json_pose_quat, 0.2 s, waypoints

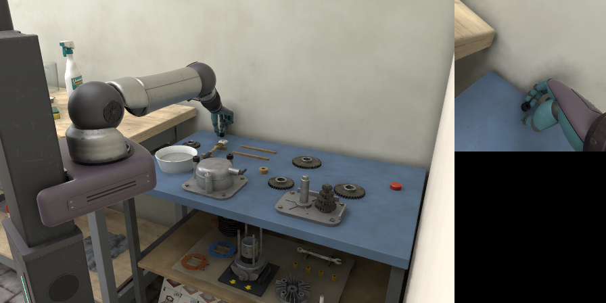R 729 396 28, 8 3 -100, 93 37 8, 25, tips 15 26 124, 23 68 125, 7 64 124, -10 40 66, -21 39 60. Base. Camera -254 -799 572, 60 70 -38, 76 -65 -1
{"arm": {"position": [0.729, 0.396, 0.028], "rotation": [0.025, 0.562, 0.826, 0.033], "gripper": 0.025, "thumb": [0.015, 0.026, 0.124], "index": [0.023, 0.068, 0.125], "middle": [0.007, 0.064, 0.124], "ring": [-0.010, 0.040, 0.066], "little": [-0.021, 0.039, 0.060]}, "base": [0.000, 0.000, 0.000]}

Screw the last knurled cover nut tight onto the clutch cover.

{"arm": {"position": [0.727, 0.394, 0.019], "rotation": [0.005, 0.562, 0.827, 0.005], "gripper": 0.033, "thumb": [0.015, 0.025, 0.124], "middle": [0.006, 0.081, 0.127], "little": [-0.021, 0.039, 0.059]}}
